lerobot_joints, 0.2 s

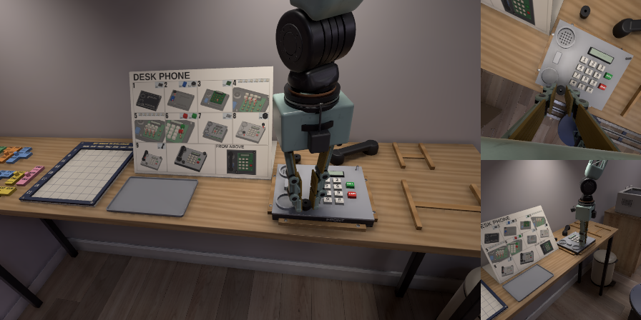R joints 50 43 117 0 20 24, 464 -526 66, 0 0 -100, -96 -28 0, 24. Torso joints 158. Camera 480 -83 520, 21 -77 -61, -98 -18 -11
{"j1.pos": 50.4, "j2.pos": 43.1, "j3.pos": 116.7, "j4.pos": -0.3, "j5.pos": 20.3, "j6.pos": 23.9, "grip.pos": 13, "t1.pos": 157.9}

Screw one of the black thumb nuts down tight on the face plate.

{"j1.pos": 50.6, "j2.pos": 43.2, "j3.pos": 116.7, "j4.pos": 0.4, "j5.pos": 20.2, "j6.pos": 44.7, "grip.pos": 8, "t1.pos": 157.9}
